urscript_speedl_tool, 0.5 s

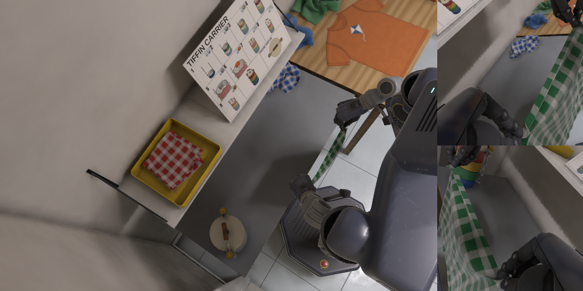R 326 1201 497, 2 100 -9, -100 1 -9, 0, tips 15 45 124, 25 52 126, 4 47 124, -11 43 55, -22 42 50. L 165 1201 258, 13 99 5, 36 0 -93, 0, tips 15 -38 125, 24 -47 125, 8 -50 125, -10 -43 56, -22 -42 51. Base. Camera 1484, -12 93 34, 99 13 0

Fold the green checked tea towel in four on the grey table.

speedl(in_tool([0.000, -0.012, 0.146, 0.09, 0.00, -0.02]), a=5) # right
rq_move(255) # right
set_thumb([0.000, -0.002, 0.001]) # right
set_index([0.000, 0.000, 0.000]) # right
set_middle([0.000, 0.000, 0.000]) # right
set_ring([0.000, 0.000, 0.000]) # right
set_little([0.000, 0.000, 0.000]) # right
speedl(in_tool([-0.011, 0.013, 0.144, -0.10, 0.00, 0.00]), a=5) # left
rq_move(255) # left
set_thumb([0.000, 0.000, 0.000]) # left
set_index([0.000, 0.000, 0.000]) # left
set_middle([0.000, 0.000, 0.000]) # left
set_ring([0.000, 0.000, 0.000]) # left
set_little([0.000, 0.000, 0.000]) # left
set_base([0.000, 0.000, 0.000])
